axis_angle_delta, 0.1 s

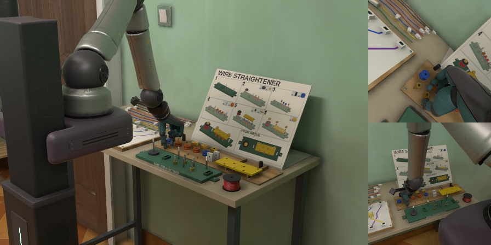R 526 187 15, 0 0 -100, 98 18 0, 11, tips 15 28 125, 15 65 126, 7 43 74, -10 40 66, -21 39 59. Base. Camera -634 -1068 632, 67 68 -30, 71 -70 0

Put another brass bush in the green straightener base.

position: 0.0 0.0 0.0; gripper: 0.3; thumb: 0.0 0.5 0.0; index: 0.1 -0.7 0.0; middle: 0.0 0.0 0.0; ring: 0.0 0.0 -0.1; little: 0.1 0.1 0.0
